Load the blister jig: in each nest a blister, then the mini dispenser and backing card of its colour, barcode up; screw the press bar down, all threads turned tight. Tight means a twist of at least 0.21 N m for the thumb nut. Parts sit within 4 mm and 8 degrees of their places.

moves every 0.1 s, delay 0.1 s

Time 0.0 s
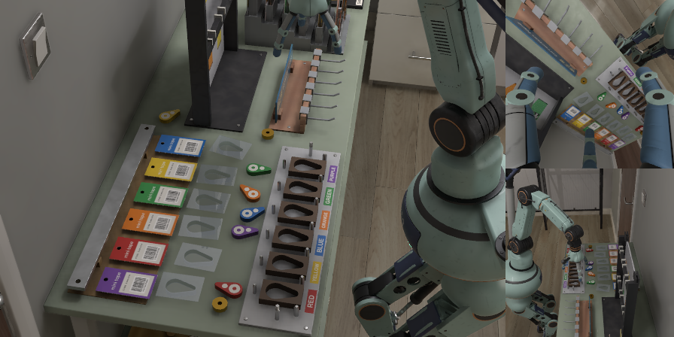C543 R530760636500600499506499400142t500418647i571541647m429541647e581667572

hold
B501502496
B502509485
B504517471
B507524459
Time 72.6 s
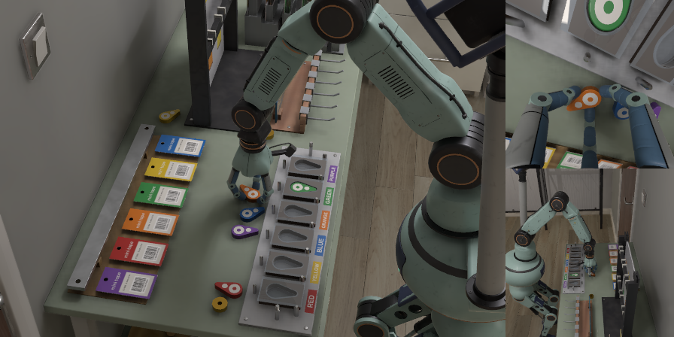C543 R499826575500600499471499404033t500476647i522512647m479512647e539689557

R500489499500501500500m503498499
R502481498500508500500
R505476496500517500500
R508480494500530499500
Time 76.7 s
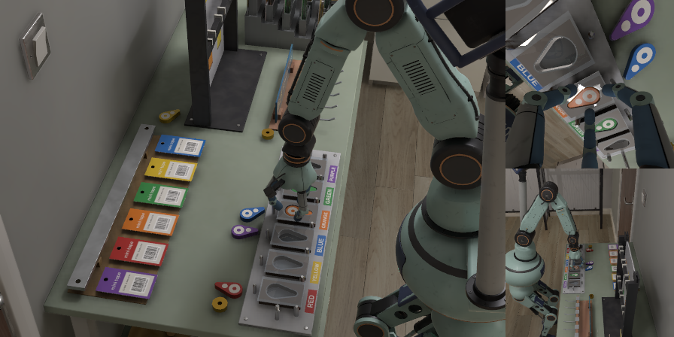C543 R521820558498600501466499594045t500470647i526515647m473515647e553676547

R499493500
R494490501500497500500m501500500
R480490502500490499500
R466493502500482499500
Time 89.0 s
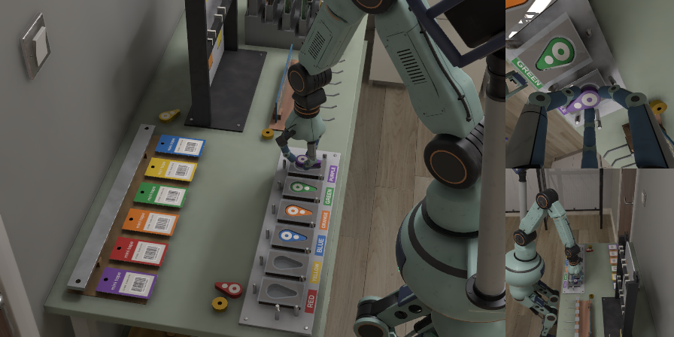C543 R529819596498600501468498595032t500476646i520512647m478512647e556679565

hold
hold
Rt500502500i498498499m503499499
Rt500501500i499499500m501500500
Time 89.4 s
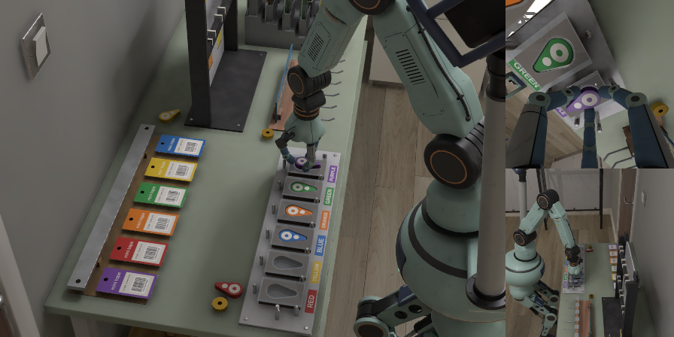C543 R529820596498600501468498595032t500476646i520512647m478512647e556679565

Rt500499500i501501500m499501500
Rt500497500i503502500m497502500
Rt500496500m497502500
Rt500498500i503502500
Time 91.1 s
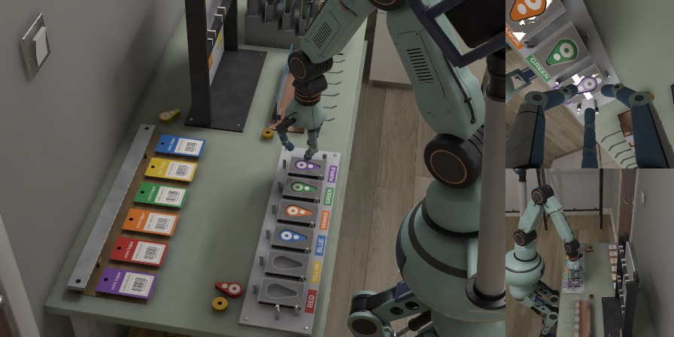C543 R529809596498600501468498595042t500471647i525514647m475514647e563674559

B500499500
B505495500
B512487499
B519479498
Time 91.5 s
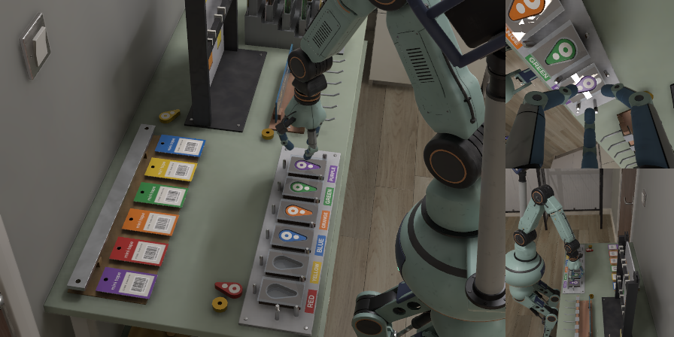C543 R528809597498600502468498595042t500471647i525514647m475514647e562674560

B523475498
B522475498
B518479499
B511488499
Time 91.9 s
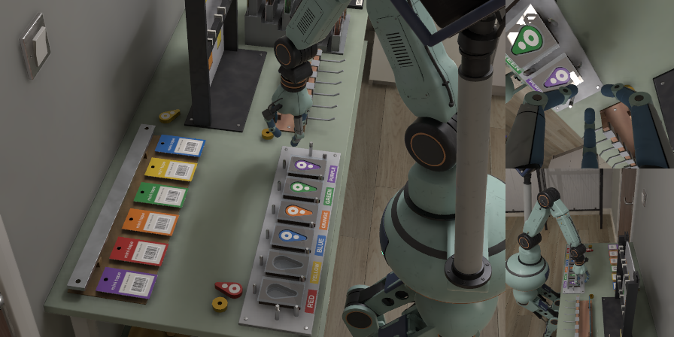C543 R521809611498600501469498595042t500471647i525514647m475514647e555674572

hold
hold
hold
hold
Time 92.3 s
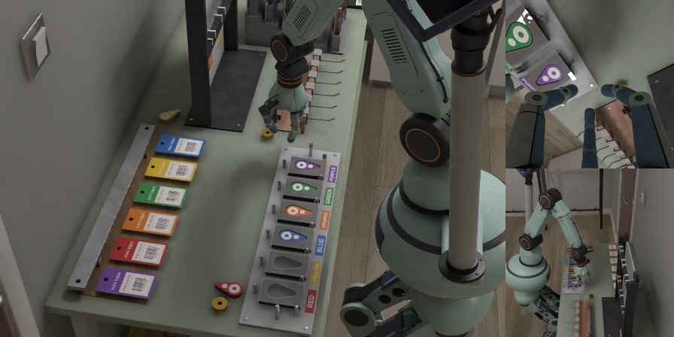C543 R520809612498600501469498595042t500471647i525514647m475514647e553674575

hold
hold
hold
hold
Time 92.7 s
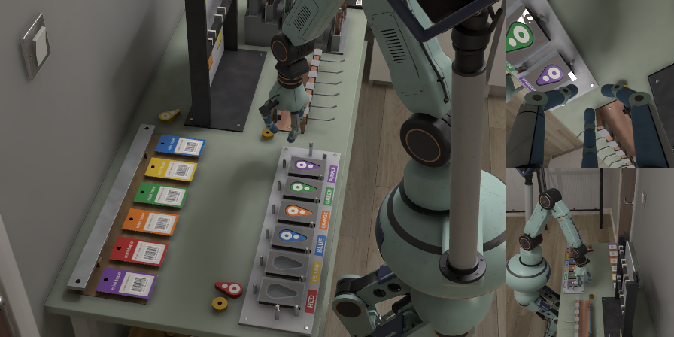C543 R520809612498600501469498595042t500471647i525514647m475514647e553674575

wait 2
Rt500503500i498499500m485508500
Rm479512503
Rt500502500m479512502
Rm479512499
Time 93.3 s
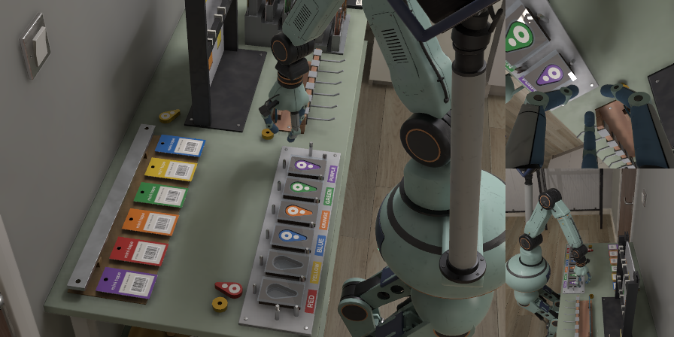C543 R520809612498600501469498595051t500473647i523513647m460523649e553674575

Rm479512497
Rm479512495
Rm479512493
Rm480512491
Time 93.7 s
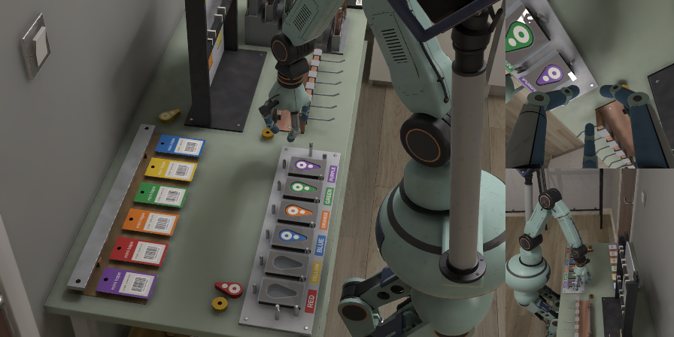C543 R520809612498600501469498595067t500474647i523513647m438536647e553674575

Rm480512489
Rm484509490
Rm488507491
Rm491505493
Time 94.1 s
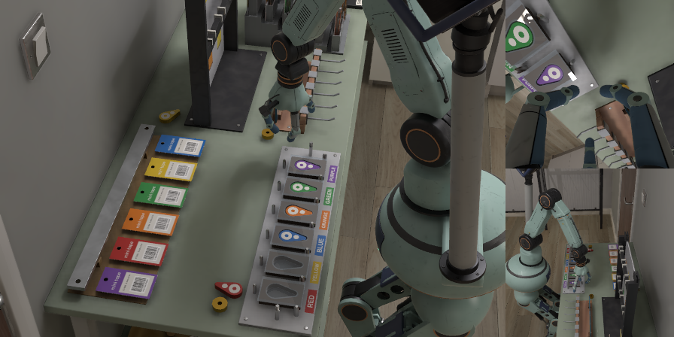C543 R520809612498600501469498595087t500474647i523513647m412551635e553674575

Rm496503497
Rm494503496
Rm496502497
hold
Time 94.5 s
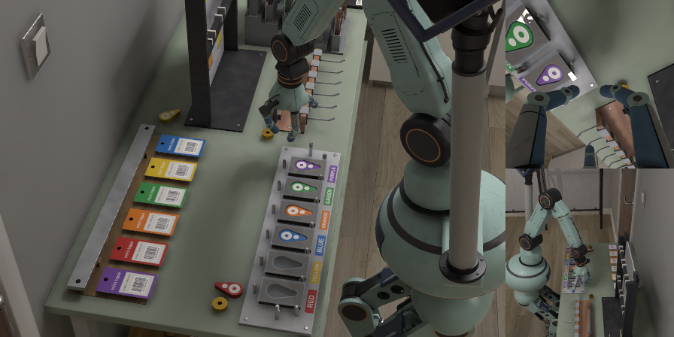C543 R520809612498600501469498595093t500474647i523513647m405555629e553674575

hold
Rm498502497
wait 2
Rm496502496
hold
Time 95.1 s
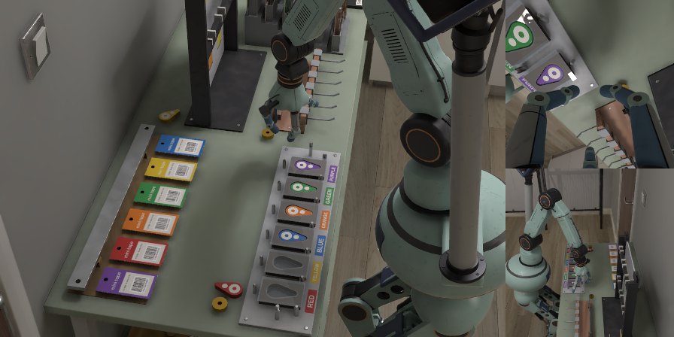C543 R520809612498600501469498595094t500474647i523513647m404556628e553674575

Rm498501498
Rm501499501
hold
R500499500m501499501
R500492500
R499484500500498500500
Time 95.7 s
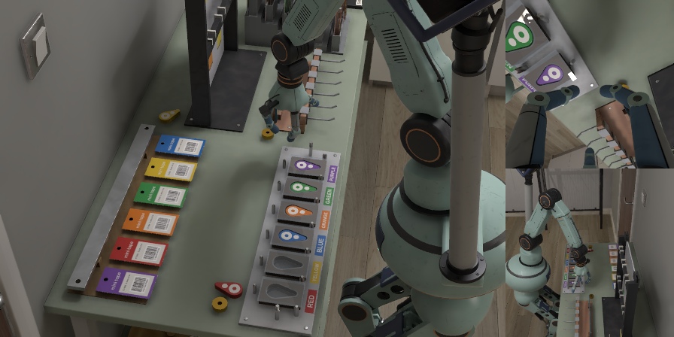C543 R520809612498600501469498595094t500474647i523513647m403556627e553674575

R491477501503488499500
R483475501506476497500
R478481502508464494500
R476489502510456492500
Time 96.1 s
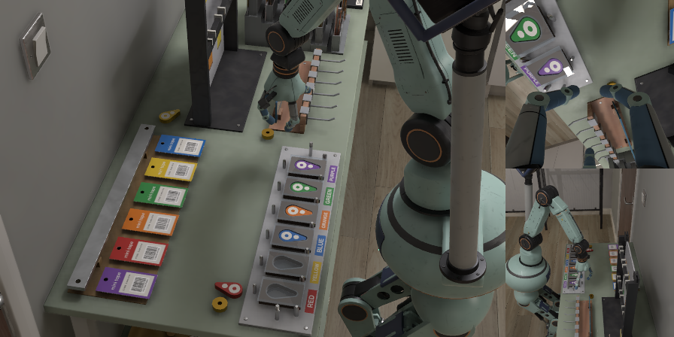C543 R516800613499600505452495587094t500474647i523513647m402556627e557671570

R475495502510453490500
R474498502509452488500
R475500503508453486500
R475501503508454484500
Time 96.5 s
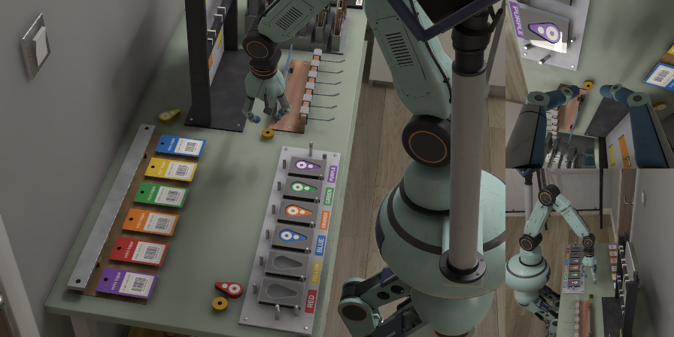C543 R506797614505598521407497536094t500474647i523513647m402556627e552672568

R474500502508455482500
R474500502507455480500
R475501502506455478500
R475501502506456477500
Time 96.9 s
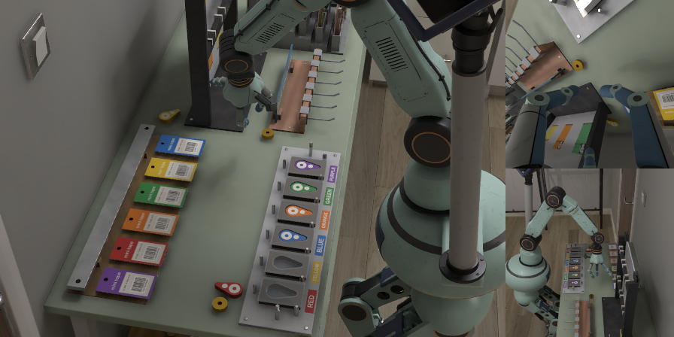C543 R493797616511592539412527461094t500474647i523513647m402556627e541678567

R474501503505457475500
R474501503505459473500
R475501502504459471500
R475501502503460469500
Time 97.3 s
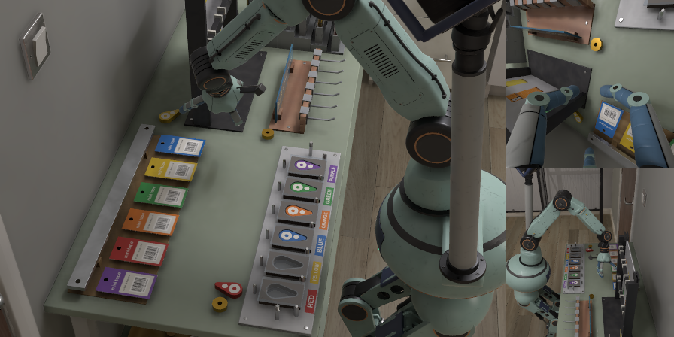C543 R482797618516583554468556423094t500474647i523513647m402556627e531685565

R475501503503462468500
R474501503503463467500
R473501502502465465500
R471501503501468466500
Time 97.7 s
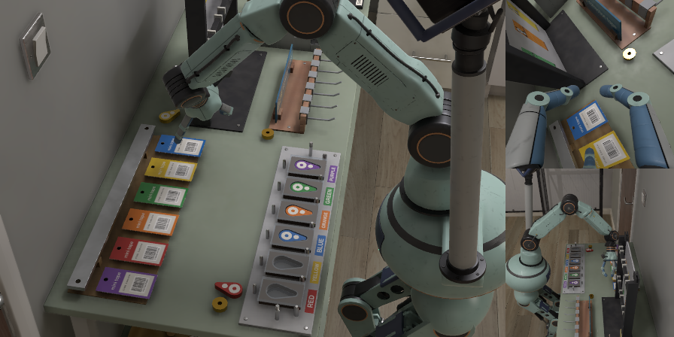C543 R471797619520572567541556428094t500474647i523513647m402556627e521695564

R462501507501477475500
R455501514501488487500
R457500526501496495500
R464500537
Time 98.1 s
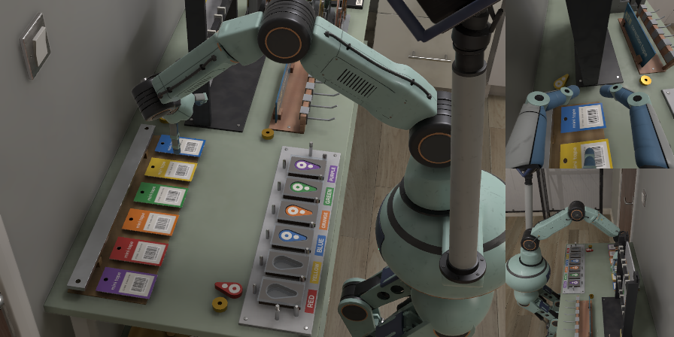C543 R455797624522565573574537444094t500474647i523513647m402556627e511711565

R476500547
R485500553
R491501552
R493504548
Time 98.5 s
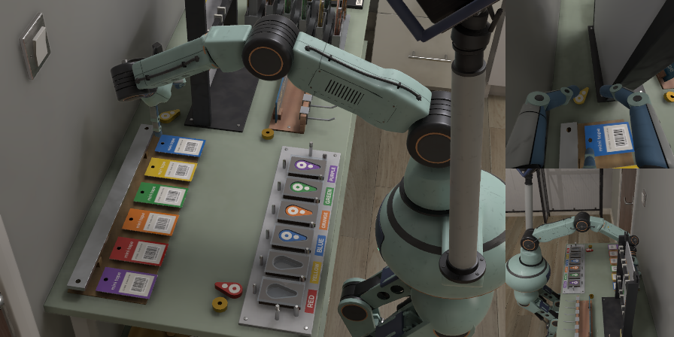C543 R445797644523564573575537444094t500474647i523513647m402556627e507725576

R497506536
R501508527
R504505522
R504502521
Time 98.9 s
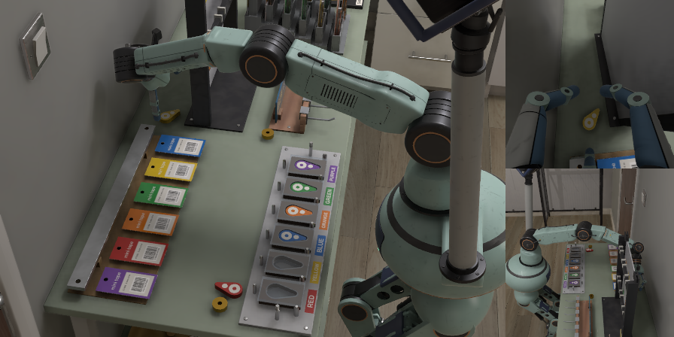C543 R444800657522564573574537444094t500474647i523513647m402556627e507732581

R503500518
R502500514
hold
R501500502
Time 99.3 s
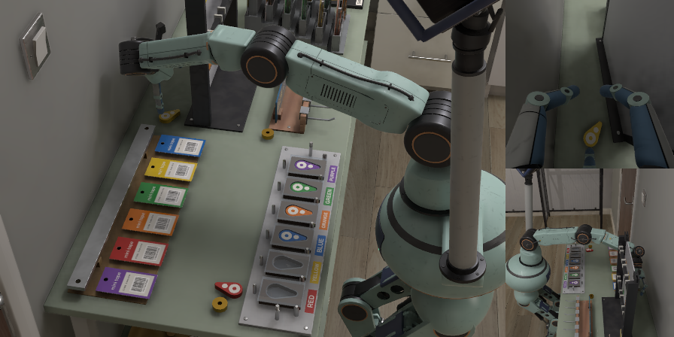C543 R445800665522564573574537445094t500474647i523513647m402556627e508735585

hold
hold
hold
R502501506
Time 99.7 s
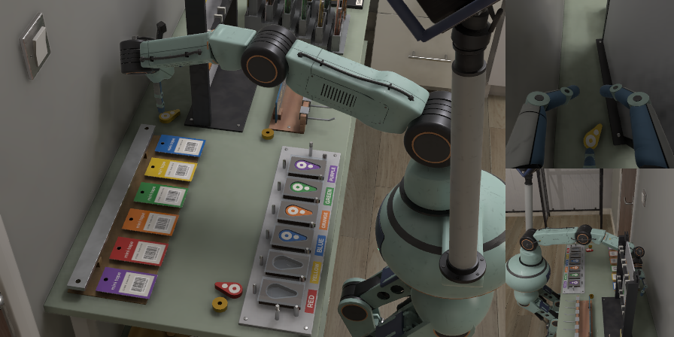C543 R446801665522564573574538445094t500474647i523513647m402556627e508735585

R504503512
R505505516
R505506516
R505506516
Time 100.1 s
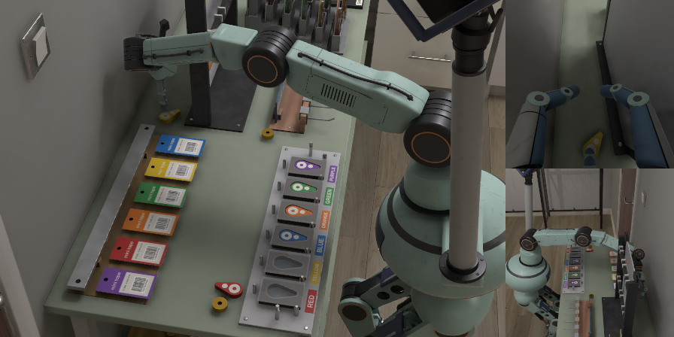C543 R447802671522564573574538445094t500474647i523513647m402556627e509737588

R505506515
R504510512
R503512508
R501512501
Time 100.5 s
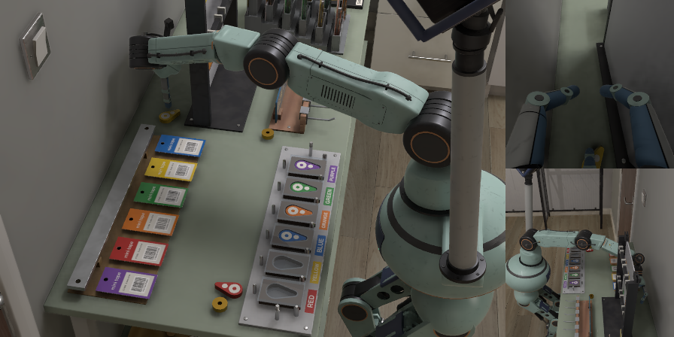C543 R449806676522564573574538445094t500474647i523513647m402556627e509741591

R500510494
R499506488
R499501485
R499493489
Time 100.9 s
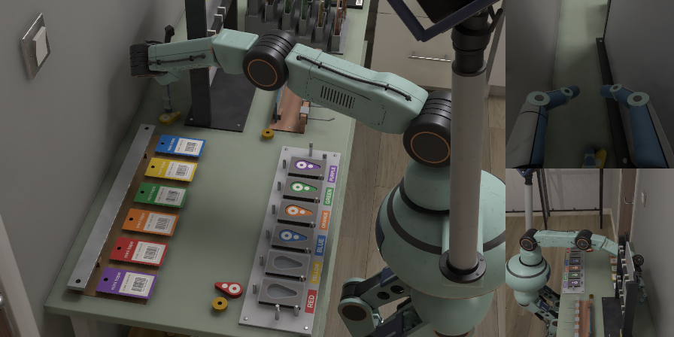C543 R449809673522564573574538445094t500474647i523513647m402556627e509741590

R499487495499499500500
R499486496
R498488492
R496492487
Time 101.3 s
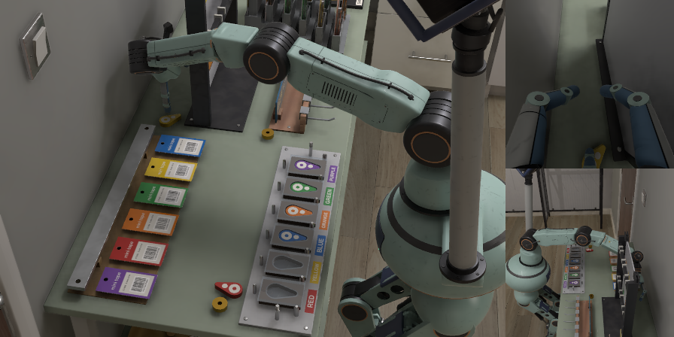C543 R449804670521565573575537445094t500474647i523513647m402556627e509735588

R496494485
R496495484
R495495483
R495496484
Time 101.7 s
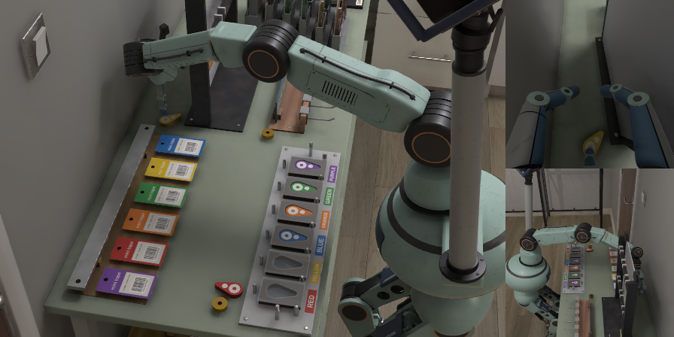C543 R447801664521565573575537445094t500474647i523513647m402556627e509732585

R496497486
R498499492
hold
R500500500
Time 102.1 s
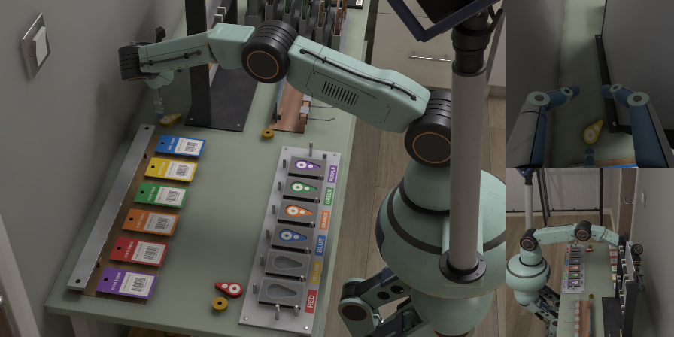C543 R445800659521565573575537445094t500474647i523513647m402556627e508730582

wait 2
B502500500
B507500499
B510500498
B507500498
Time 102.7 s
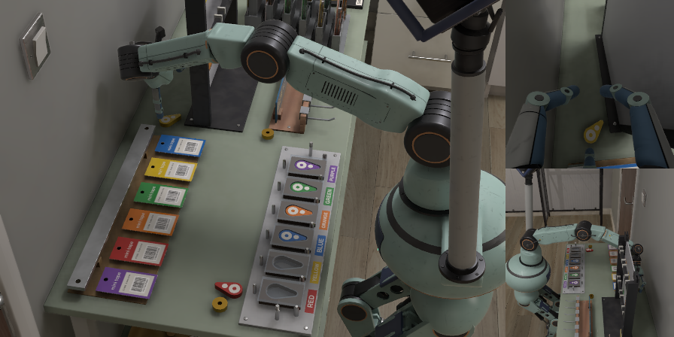C543 R445800659521565573575538445094t500474647i523513647m402556627e507730582

hold
hold
hold
hold
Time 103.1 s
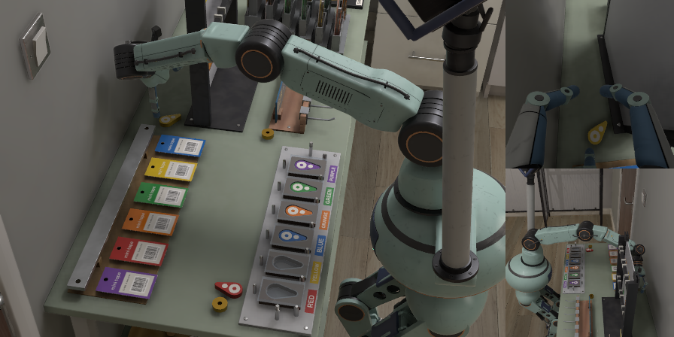C543 R443800660522565573574537445094t500474647i523513647m402556627e505730583

hold
hold
hold
hold
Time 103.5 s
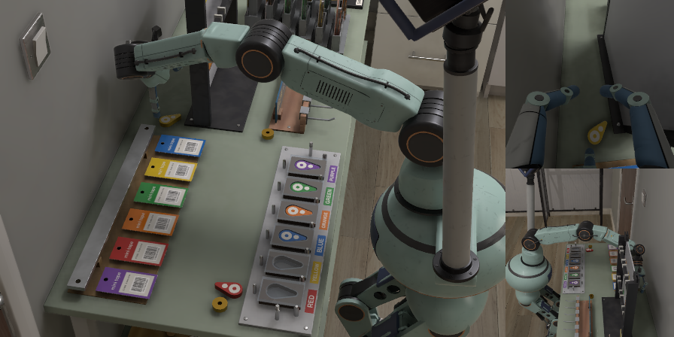C543 R443800660522565573575537445094t500474647i523513647m402556627e505730583

hold
hold
R499500493500502502500t500483500i515508500m552470521
R498500486501506506500m560465520
R497499478502515516500
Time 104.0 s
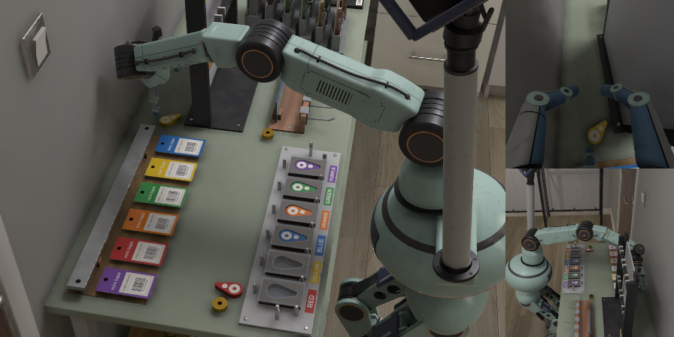C543 R443800659522565573573538444091t500470647i525515647m413550636e505730583

R497499473502525526500
R497499472503532532500
R497500473503536533500
R496499473503537533500
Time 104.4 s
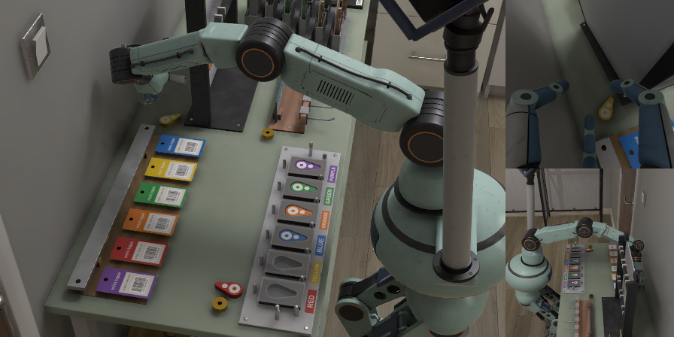C543 R442800647522571567526562426071t500457647i537521647m462522647e505725578

R497500474503538532500
R498500474503538530500
R497500474503539528500
R497500474504540528500
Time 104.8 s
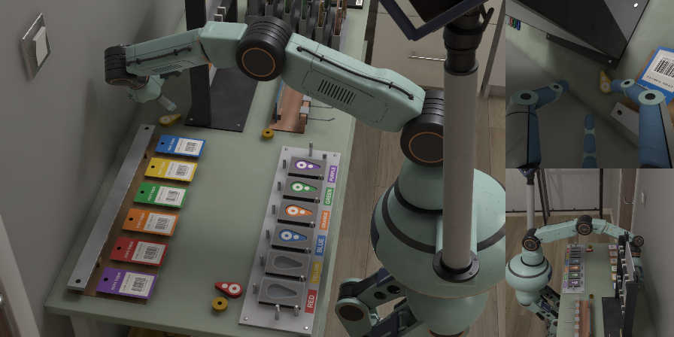C543 R440800637523577559463563432071t500457647i538521647m462521647e505723575

R500502478504541527500
R505504494504542526500
R509507512504542524500
R509508523504543523500
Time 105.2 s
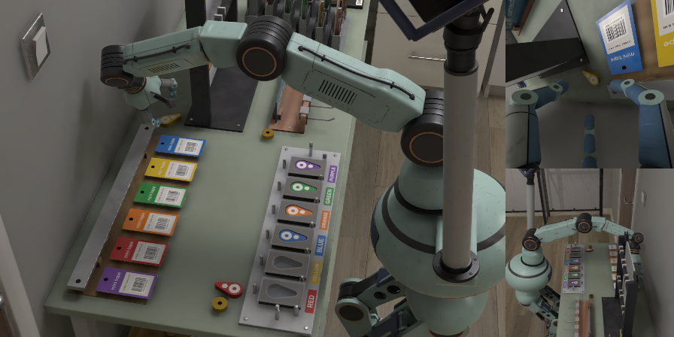C543 R440801628524583550411540476071t500457647i538521647m462521647e505721574

R508508525504543522500
R508508525504544521500
R508510524504544520500
R507515522505545519500
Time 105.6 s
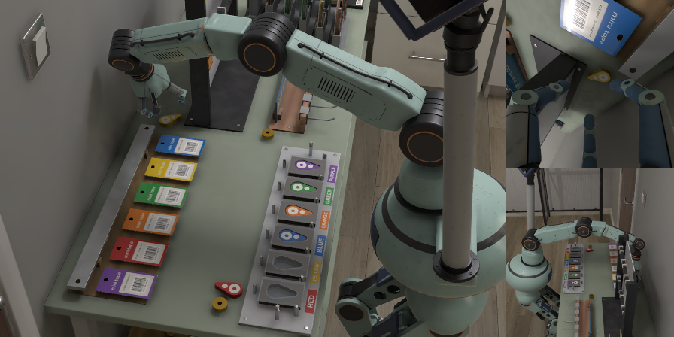C543 R444805638525588540408508539071t500457647i538521647m462521647e506725582

R506518519505544517500
R505524515504539514500
R503527511503530510500
R501522506502516505500
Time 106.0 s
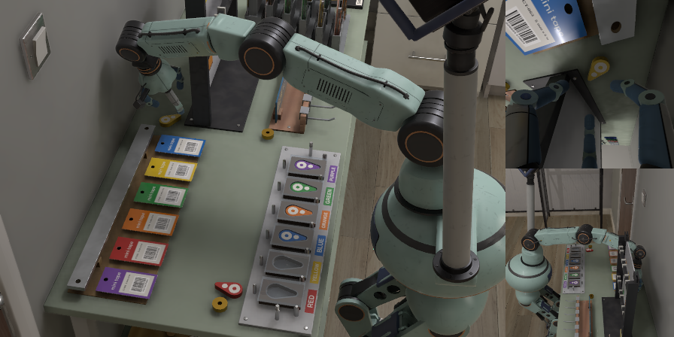C543 R447813646525592530451485586071t500457647i538521647m462521647e507734589

R500514502501505502500
R500506500
R500501500500500500500
hold
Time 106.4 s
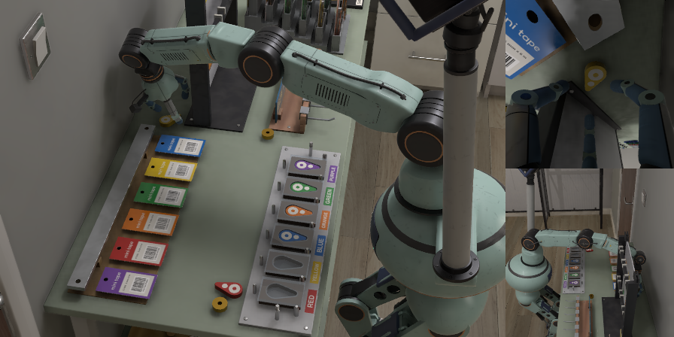C543 R447820648525593528465482592071t500457647i538521647m462521647e507739591

hold
R500500500
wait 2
R500504500
R500508500
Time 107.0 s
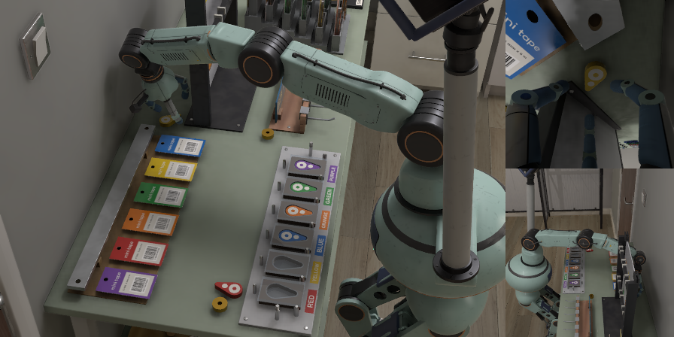C543 R447820648525593528465482592071t500457647i538521647m462521647e507740591

R500511500
R500512500
R501508497
R503503494
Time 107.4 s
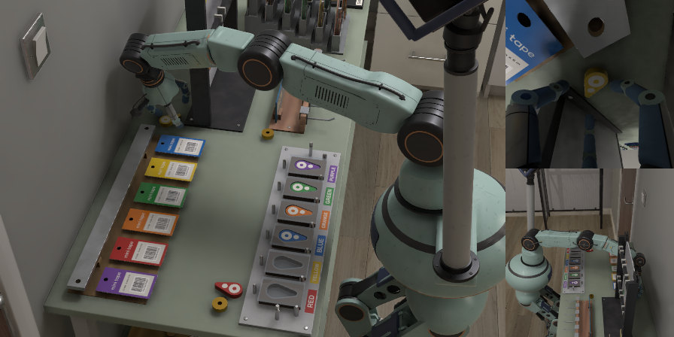C543 R447824648525593528465482592071t500457647i538521647m462521647e506742591

R504500491
R504500489
R503500490
R503499493
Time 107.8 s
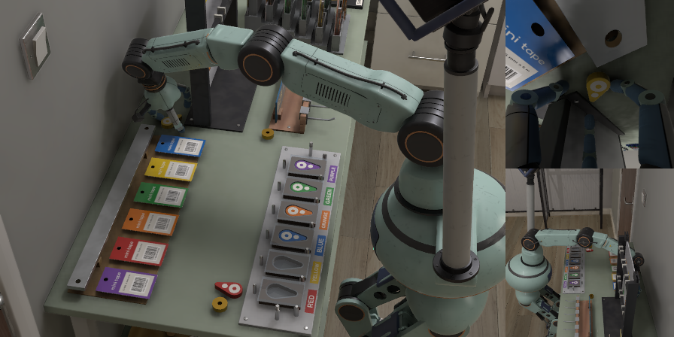C543 R449825644525593528465482592071t500457647i538521647m462521647e506737590

R502499497
R500497501
R499493502
R500490501
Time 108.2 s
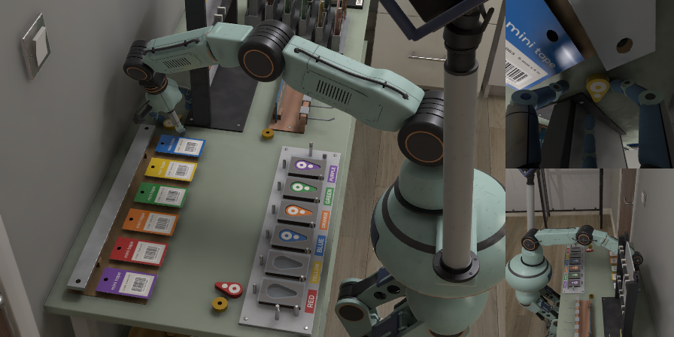C543 R450824642525593528465482592071t500457647i538521647m462521647e507734589

R500490500
R500494500
R500497500
hold
